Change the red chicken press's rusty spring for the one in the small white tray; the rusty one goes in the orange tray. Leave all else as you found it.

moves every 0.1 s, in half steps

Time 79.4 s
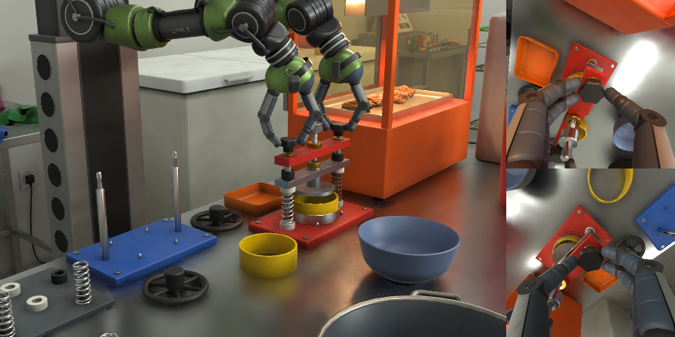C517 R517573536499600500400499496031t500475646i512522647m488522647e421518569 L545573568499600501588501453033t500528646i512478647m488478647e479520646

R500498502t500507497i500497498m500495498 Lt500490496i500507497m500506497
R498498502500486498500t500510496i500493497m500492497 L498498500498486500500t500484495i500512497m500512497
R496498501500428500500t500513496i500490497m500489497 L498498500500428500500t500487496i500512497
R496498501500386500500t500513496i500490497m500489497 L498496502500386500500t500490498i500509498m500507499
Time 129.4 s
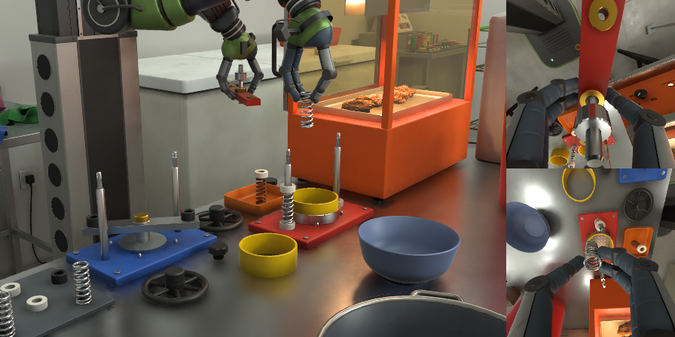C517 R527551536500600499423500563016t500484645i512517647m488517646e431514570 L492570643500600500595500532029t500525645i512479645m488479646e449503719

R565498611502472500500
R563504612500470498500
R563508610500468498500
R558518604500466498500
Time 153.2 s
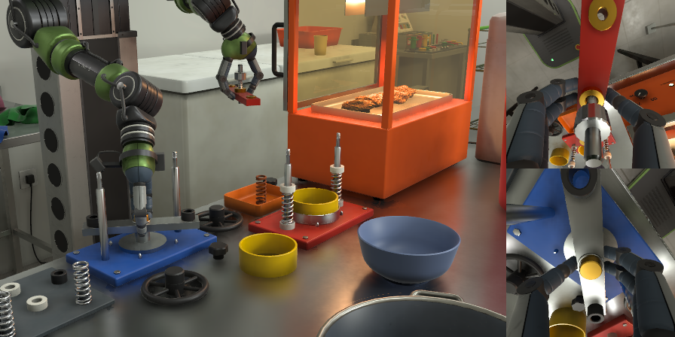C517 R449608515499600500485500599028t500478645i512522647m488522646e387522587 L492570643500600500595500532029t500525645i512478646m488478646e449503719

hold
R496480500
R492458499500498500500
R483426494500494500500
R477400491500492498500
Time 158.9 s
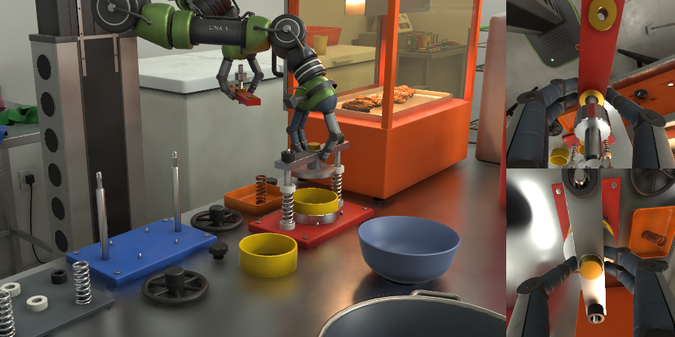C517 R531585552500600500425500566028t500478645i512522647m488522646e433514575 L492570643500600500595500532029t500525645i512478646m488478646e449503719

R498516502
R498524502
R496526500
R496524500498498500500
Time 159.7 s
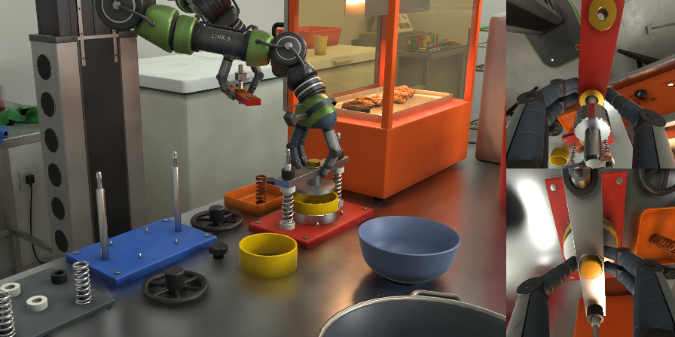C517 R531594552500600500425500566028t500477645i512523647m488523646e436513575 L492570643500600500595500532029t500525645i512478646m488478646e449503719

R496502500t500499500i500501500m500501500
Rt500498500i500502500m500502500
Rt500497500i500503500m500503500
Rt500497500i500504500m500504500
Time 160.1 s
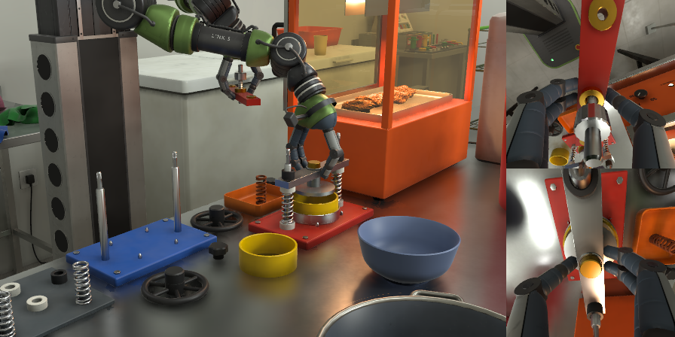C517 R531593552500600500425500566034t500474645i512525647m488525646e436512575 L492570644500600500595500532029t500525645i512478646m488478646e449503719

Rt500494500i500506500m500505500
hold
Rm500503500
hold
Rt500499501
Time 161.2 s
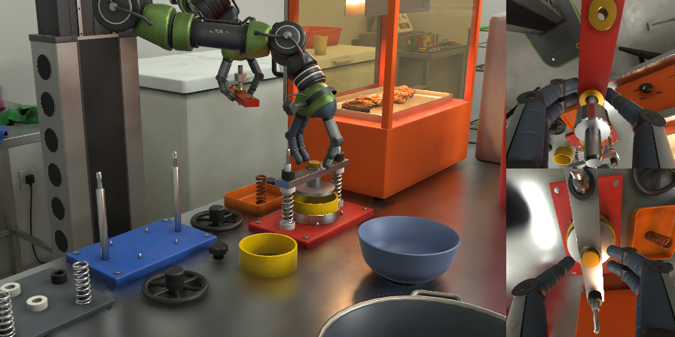C517 R531586552502600500427502569041t500470646i512529647m488529647e433514576 L492570637500600500596500529029t500525645i512478646m488478646e453506715

R485412478496584463500t500501500i500499500 L497486395500526500500
R482420470501604460500 L501486393500528500500
R477436461509614459500 L513484395500528500500
R471450458515618462500 L523486396500528500500
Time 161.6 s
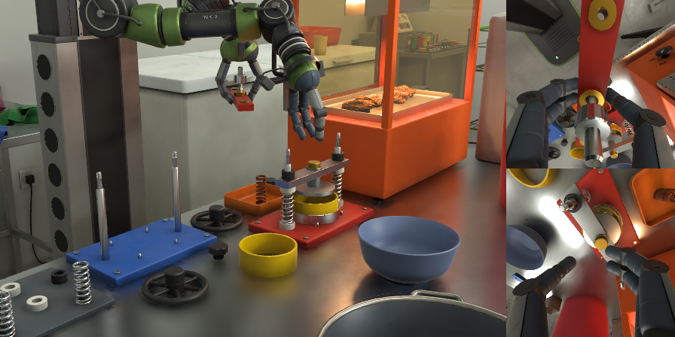C517 R529572547523597493476512596040t500471646i512528647m488528646e427517577 L493568619500600500599500513029t500525645i512478646m488478646e460515701

R465466455522618464500 L535486397500530500500
R461476453530618467500 L540488400500530500500
R457488452536618470500 L546488403498530500500
R455494452540616473500 L548490405498530498500
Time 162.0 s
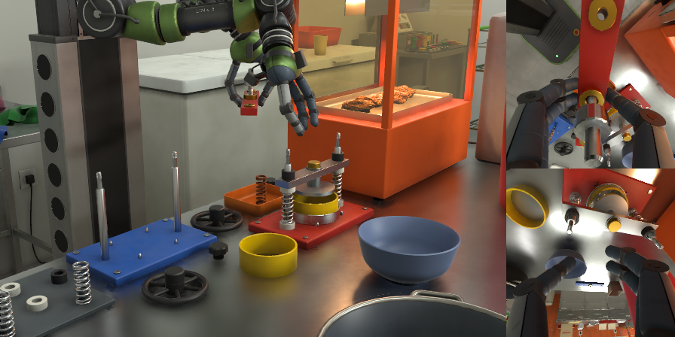C517 R524567539536593488546494588040t500471646i512528647m488528646e426517576 L500567602499600501600501495029t500525645i512478646m488478646e461520685

R451504454542614473500 L552490406498530498500
R449510454543614475500 L554490408498530498500
R445520455547614478500 L556490408498530500500
R445524455549614480500 L557492410498530500500
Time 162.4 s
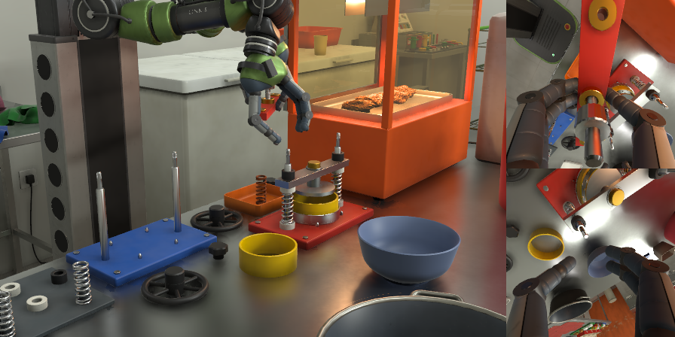C517 R516569531541590485587466534040t500471646i512528647m488528646e426517571 L510566585500600501597500477029t500525645i512478646m488478646e464523670

R443532455551612482500 L557494410498532500500
R441538455551612482500 L559496413498532498500
R439544456552612486500 L559498413498534498500
R437550458552614488500 L559502413500534500500
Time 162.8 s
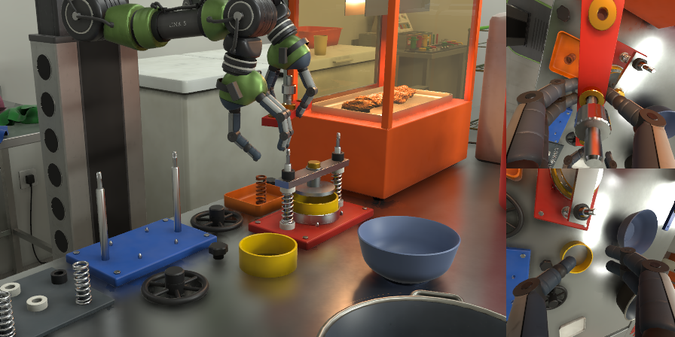C517 R506575522541590485582457462040t500471646i512528647m488528646e421517566 L520567569500600500591500459029t500525645i512478646m488478646e470523655

R436554460551614492500 L557508414500536500500
R436560462551616496500 L550514419498538500500
R438564464548616504500 L538522436498534500500
R439570468545616510500 L523526457498528500500
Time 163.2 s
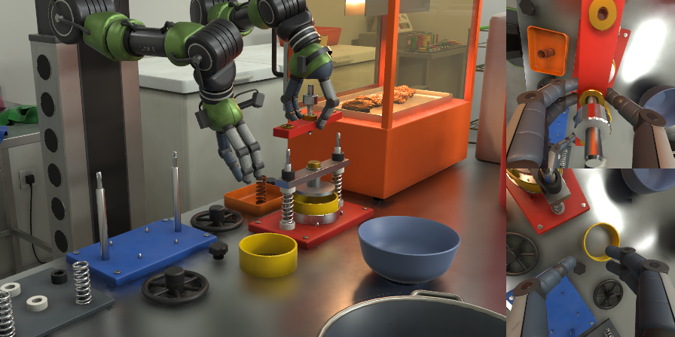C517 R495586515533594487533476409040t500471646i512528647m488528646e417518562 L530570555500600501580501440029t500525645i512478646m488478646e477520643

R443574473542616519500 L511518479
R448578478539612527500 L503508494498508498500
R461572487532598534500
R475562493524578537500 L498496504
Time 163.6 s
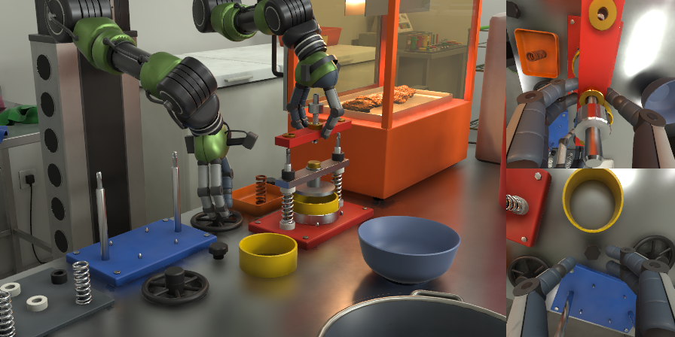C517 R487598511515599494476498403040t500471646i512528647m488528646e417517556 L531573552500600501575500434029t500525645i512478646m488478646e478519641

R486538498513548528500
hold
hold
hold
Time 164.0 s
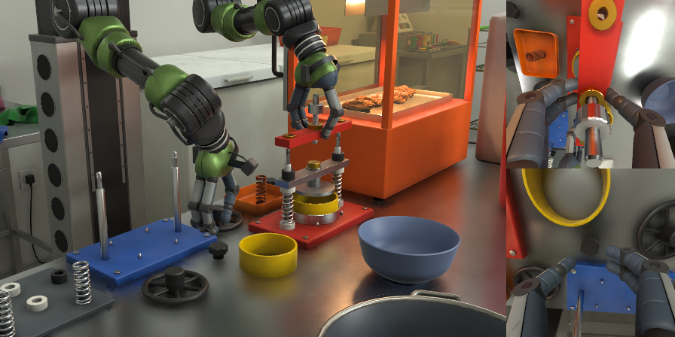C517 R484605510499600500450500413040t500471646i512528647m488528646e420515553 L531573552500600500575500434029t500525645i512478646m488478646e478519641

hold
hold
hold
R500500502 L500494502
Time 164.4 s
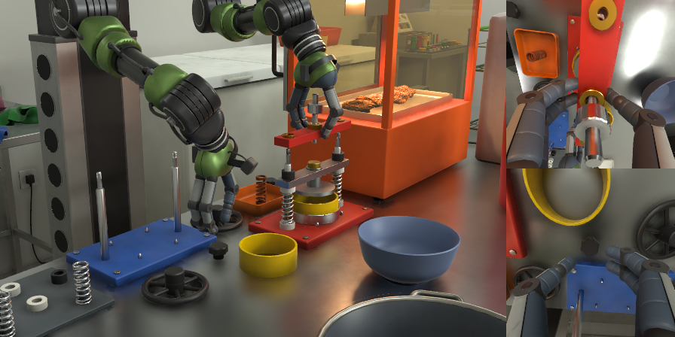C517 R484605511499600500450500413040t500471646i512528647m488528646e420515553 L531573552500600500575500434029t500525645i512478646m488478646e478519641

hold
L500494504
hold
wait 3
L498498500
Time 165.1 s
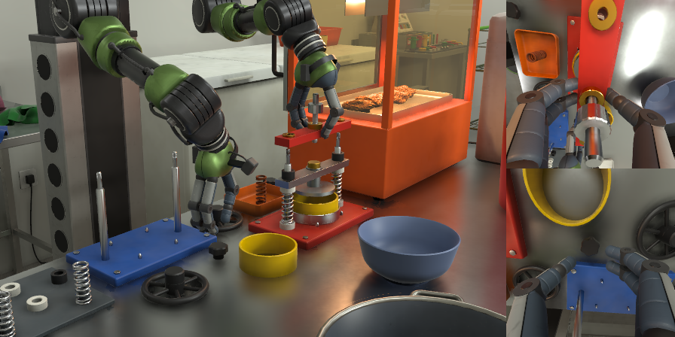C517 R484605511499600500450500413040t500471646i512528647m488528646e420515553 L531573552500600500575500434029t500525645i512478646m488478646e478520641

L496502500
L496506500
L498506502
L498508502
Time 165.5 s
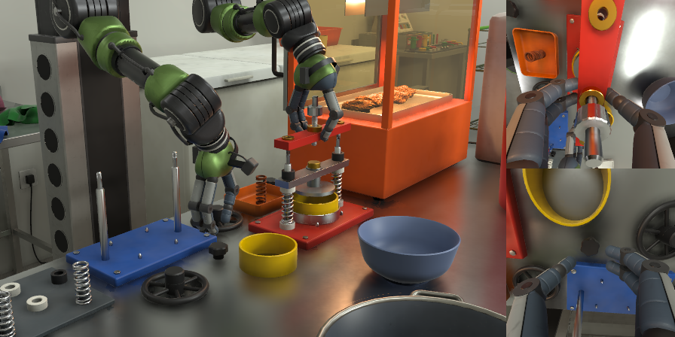C517 R484605511499600500450500413040t500471646i512528647m488528646e420515553 L531574552500600500575500434029t500525645i512478646m488478646e478519641

L500506502
L500508502
L500506502
hold
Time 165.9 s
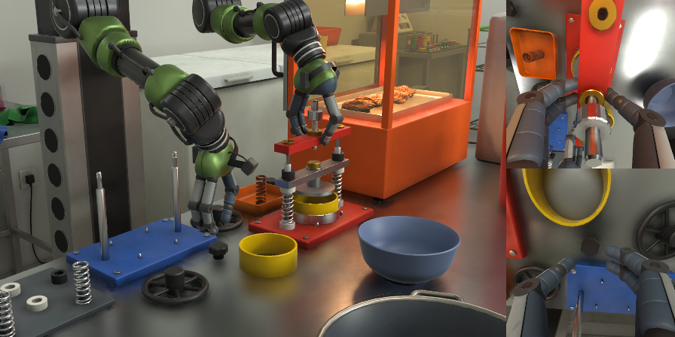C517 R484605511499600500450500413040t500471646i512528647m488528646e420515553 L531576552500600500575500434029t500525645i512478646m488478646e478519641

hold
hold
L498502504
L498510504
L498516504500500502500
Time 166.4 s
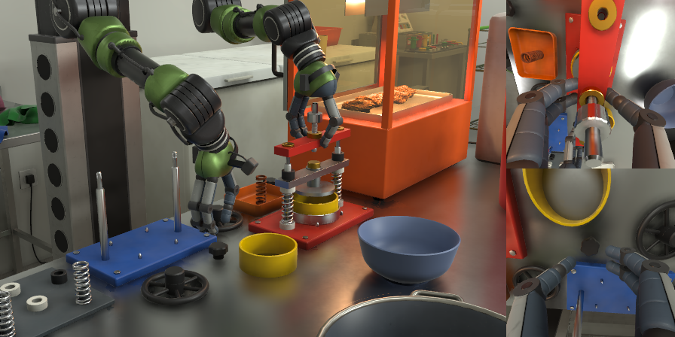C517 R484605511499600500450500413040t500471646i512528647m488528646e420515553 L531578552500600500575500434029t500525645i512479646m488478646e478519641

L498516502
L498520502
L498522502t500472488i500521492m500521492
Lt500490497i500507498m500508498
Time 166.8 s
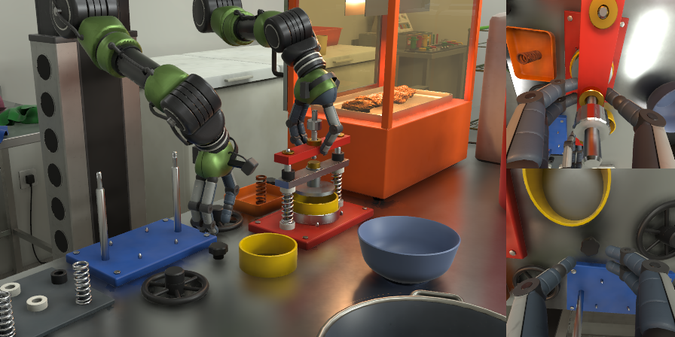C517 R484605511499600500450500413040t500471646i512528647m488528646e420515553 L531582552500600501575501434029t500525645i512478646m488478646e478519641

L498504504t500501500i500499500m500499500
Lt500502500i500499500m500499500
Lt500503500i500498500m500497500
Lt500503500i500496500m500496500
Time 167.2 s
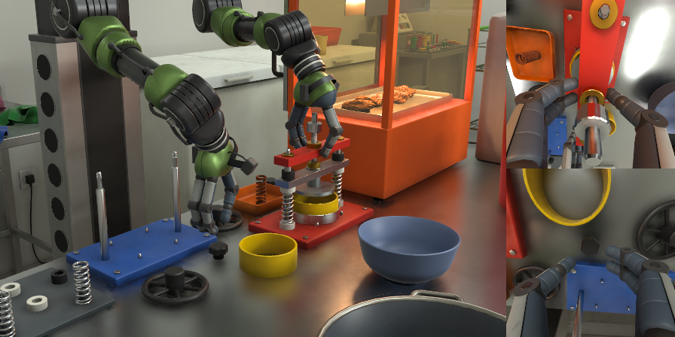C517 R484605511499600500450500413040t500471646i512528647m488528646e420515553 L531582552500600500575500434035t500528645i512476646m488476646e478519641

Lt500507500i500492500m500492500
Lt500507500m500493500
Lt500504500i500495500
Lt500501500
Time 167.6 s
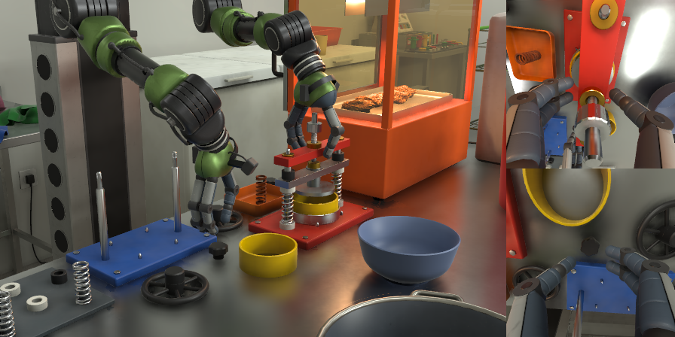C517 R484605511499600500450500413040t500471646i512528647m488528646e420514553 L531582552500600500575501434049t500535645i512468646m488468647e478519641

hold
Lm500499500
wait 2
L500472502
L500446502
L500416502
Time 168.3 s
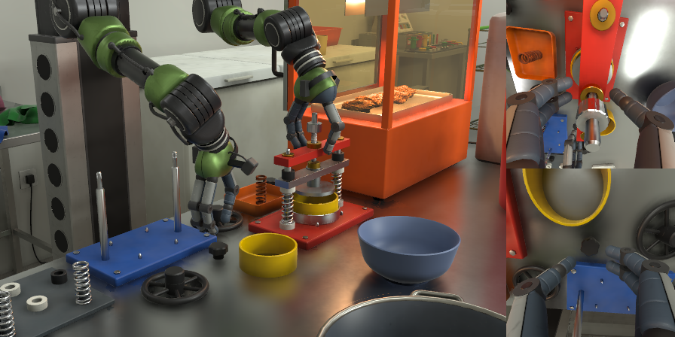C517 R484605511499600500450500413040t500471646i512528647m488528646e420514553 L531579552500600500575500434050t500535645i512468646m488467647e478519641

L498404502t500496500i500503500m500504500
L500400502i500504500m500505500
L501410504500498498500t500496500
L510436519501492494500t500493499i500505500m500506499
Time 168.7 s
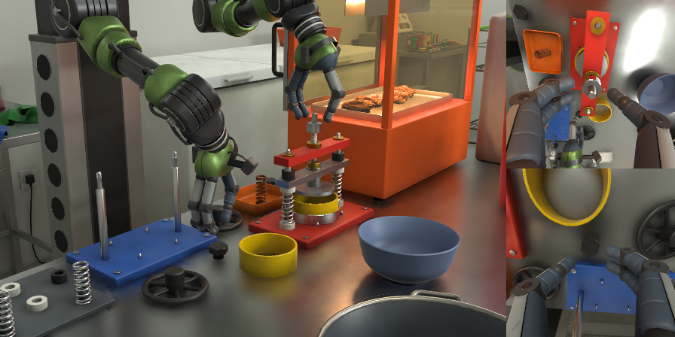C517 R484605511499600500450500413040t500471646i512528647m488528646e420514553 L531562552500600500575500434043t500531645i512471646m488471647e479519640

L513468540501484492500t500498500i500501500m500501500
L505514571501474492500t500493499i500505499m500505499
L490550596499466492500t500502501i500499501m500498501
L468580611499462494500t500502501
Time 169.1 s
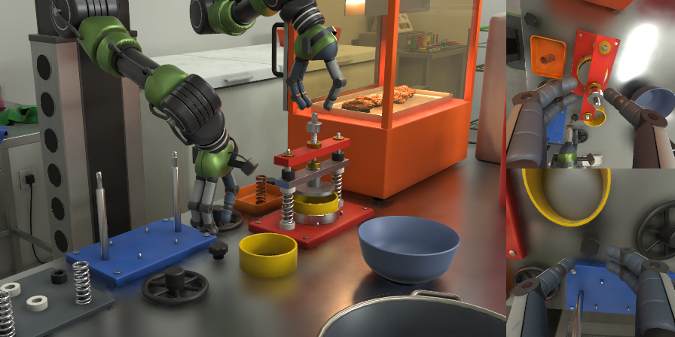C517 R484605510499600500450500413040t500471646i512528647m488528646e420515553 L532562562504600500583497445034t500526645i512474646m488475646e475521647

L454592613499460496500
L442598612498462498500i500499500m500499500
L438600609498462500500
L436598609498462502500
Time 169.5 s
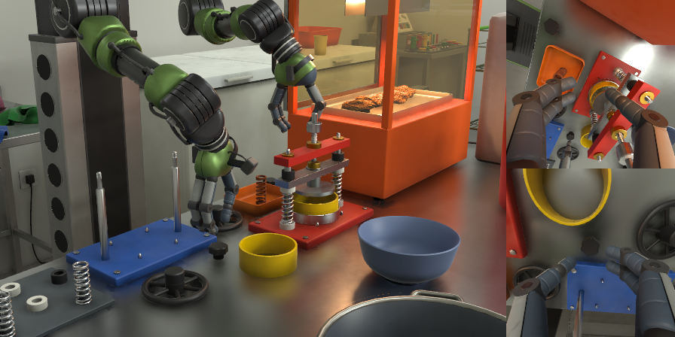C517 R484605511499600500450500413040t500471646i512528647m488528646e420514553 L523579581506600500594494466040t500529646i512472647m488472647e466523665

L438596609498462504500
L442596612498460504500
L450594609497462506500
L465584590499468508500
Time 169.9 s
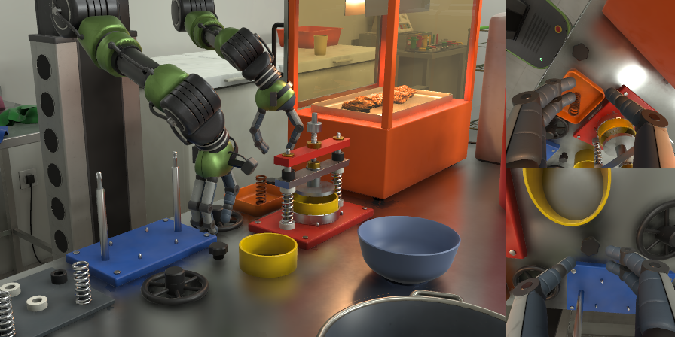C517 R484605511499600500450500413040t500471646i512528647m488528646e420514553 L513595600504600500599496489040t500529646i512472647m488472647e460521680

L480568564499476508500
L492542535499484506500
L496518516500492502500
L498504504
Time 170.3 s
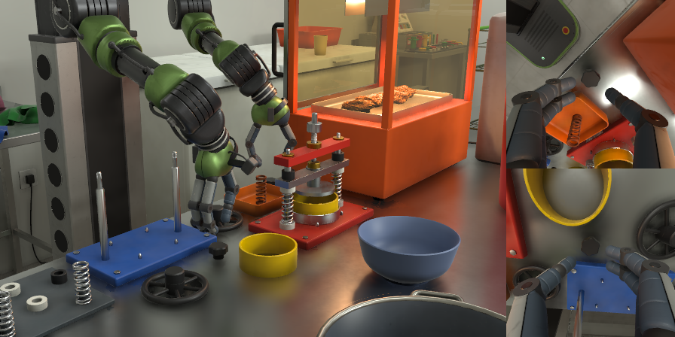C517 R484605511499600500450500413040t500471646i512528647m488528646e421514553 L511605609500600499600500500040t500529646i512472647m488472647e458521683

hold
hold
R498514502 L500514500
R500530502 L500530500
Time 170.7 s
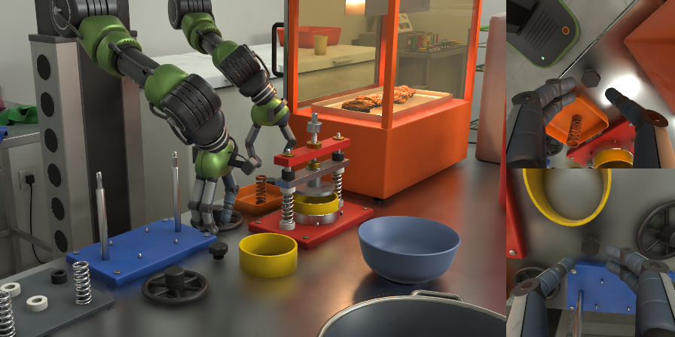C517 R484605511499600500450500413040t500471646i512528647m488528646e421514553 L511605608500600499600500500040t500529646i512472647m488472647e458521682

R500546502 L502546502
R502550502 L500552502
R500548502 L500550502
R500540502500500498500 L500542500
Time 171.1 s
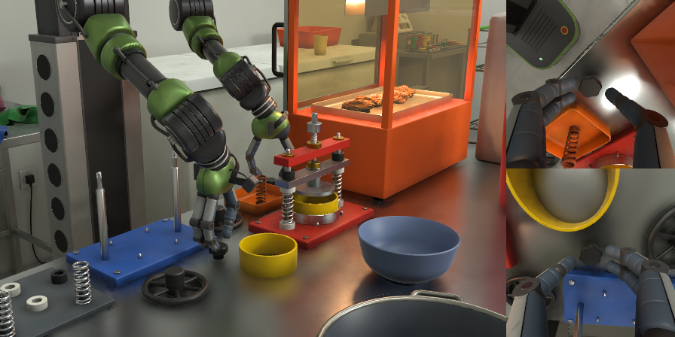C517 R484614511499600500450500413040t500471646i512528647m488528646e425511548 L511614608500600500600500500040t500529646i512472647m488472647e459521679

R498526502 L500526502
hold
L498502502
Rt500504500i500495500m500496500 Lt500495500i500504500m500505500
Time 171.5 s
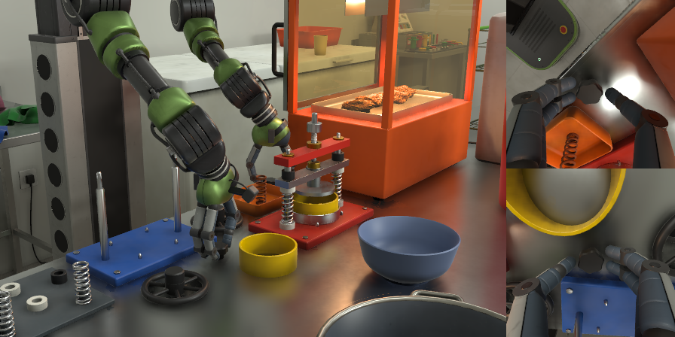C517 R484617511500600500450500413040t500471646i512528647m488528646e428508545 L511617608500600499600500500040t500529646i512472647m488472647e460522678

Rt500505500m500495500 Li500505500
Rt500505500i500495500 Lt500494500i500505500m500505500
Rt500504500i500496500m500495500 Lt500498500i500501500m500502500
Rt500505499i500496499m500497500 Lt500492497i500505498m500506498
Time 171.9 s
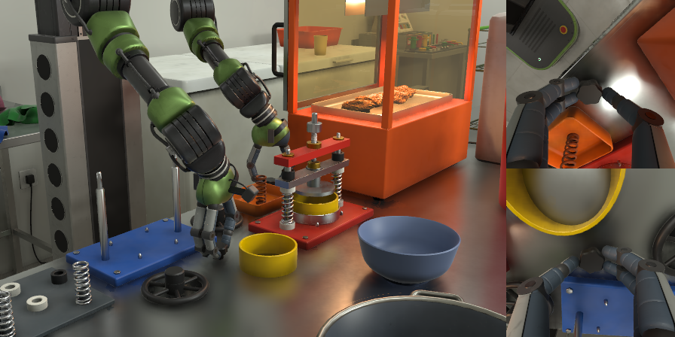C517 R484617511500600500450500413031t500476646i512523647m488524646e428508545 L511617608500600500600500500031t500524646i512476647m488476647e460522678

Rt500510496i500492497m500493498 Lt500487495i500510497m500510497
Rt500515494i500488496m500490497 Lt500486495i500511497m500512497
Rt500513496i500489497m500491497 Lt500486495i500512497m500512496
Rt500513496i500487497m500489497 Lm500513496
